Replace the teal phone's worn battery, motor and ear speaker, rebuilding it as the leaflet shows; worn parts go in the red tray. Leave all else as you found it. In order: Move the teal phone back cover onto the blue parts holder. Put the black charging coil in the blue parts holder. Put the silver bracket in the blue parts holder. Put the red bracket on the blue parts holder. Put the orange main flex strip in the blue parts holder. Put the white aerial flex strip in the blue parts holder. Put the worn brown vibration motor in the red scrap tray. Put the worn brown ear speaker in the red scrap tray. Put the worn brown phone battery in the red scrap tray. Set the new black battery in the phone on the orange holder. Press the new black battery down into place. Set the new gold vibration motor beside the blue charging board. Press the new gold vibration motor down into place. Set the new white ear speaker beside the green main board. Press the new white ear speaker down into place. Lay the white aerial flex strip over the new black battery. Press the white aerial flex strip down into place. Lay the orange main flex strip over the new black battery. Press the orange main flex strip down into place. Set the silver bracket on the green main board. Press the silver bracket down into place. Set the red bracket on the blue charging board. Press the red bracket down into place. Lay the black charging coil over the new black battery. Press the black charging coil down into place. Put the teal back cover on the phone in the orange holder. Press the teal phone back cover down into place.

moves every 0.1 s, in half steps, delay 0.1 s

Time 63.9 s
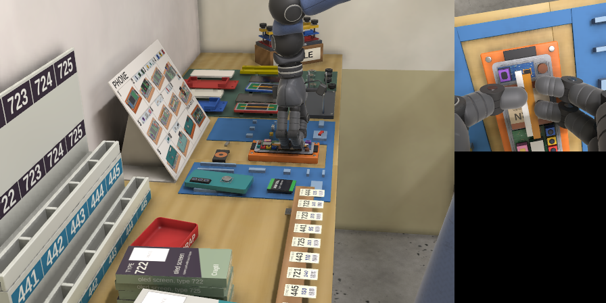C525 R539662601508599491461494408007t500485658i515514660m485516660e630532596

hold
Rm500497500
hold
R501500496t500497502
R501500492502500501500t500496502i500501500
R502500494506492502500t500496502
R501498496511486506500
R499498497511484506500
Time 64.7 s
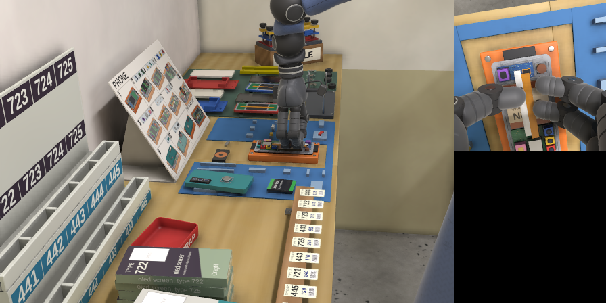C525 R539662601507600494465497406009t500483658i515515660m485514660e632532596

R494498500507486505500m500501500e509512505
R489500500505488504500
R489500500506488507500t500499501e508520507
R489498500505490504500t500499501m500501500e508520507
R492500499503492503500t500500501e500512504
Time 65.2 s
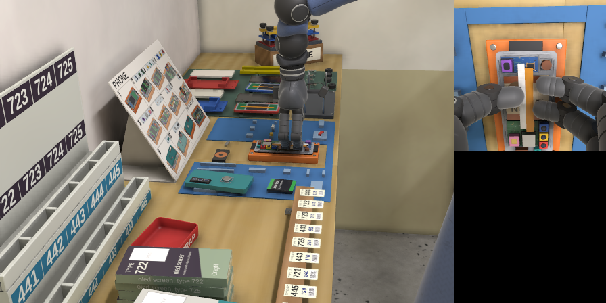C525 R536662601502600501477502403010t500482659i515515660m485514660e634534597

R492500497503494503500
R492500497504494501500
Rt500501501
hold
R499500497t500504500i500495500m500496500
